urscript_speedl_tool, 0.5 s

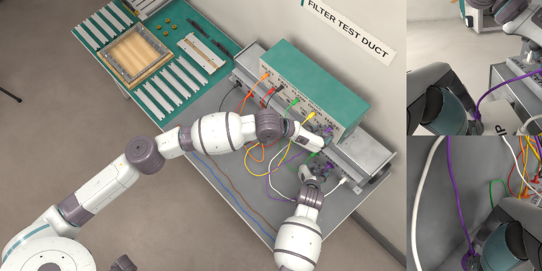R 328 1427 450, 79 45 41, -59 39 71, 0, tips 21 45 153, 25 73 155, 9 56 79. L 300 1202 520, 68 49 54, -62 0 78, 0, tips 22 -45 153, 25 -72 155, 9 -55 79. Base. Camera 1479, -11 91 40, 99 12 0

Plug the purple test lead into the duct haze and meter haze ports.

speedl(in_tool([-0.001, 0.001, 0.014, 0.00, 0.00, 0.00]), a=5) # right
rq_move(255) # right
set_thumb([0.000, 0.000, 0.000]) # right
set_index([0.000, -0.002, -0.002]) # right
set_middle([0.000, 0.000, 0.000]) # right
speedl(in_tool([-0.002, 0.001, 0.015, -0.01, 0.00, -0.01]), a=5) # left
rq_move(255) # left
set_thumb([0.000, 0.000, 0.000]) # left
set_index([0.000, 0.000, 0.000]) # left
set_middle([0.000, 0.000, 0.000]) # left
set_base([0.000, 0.000, 0.000])
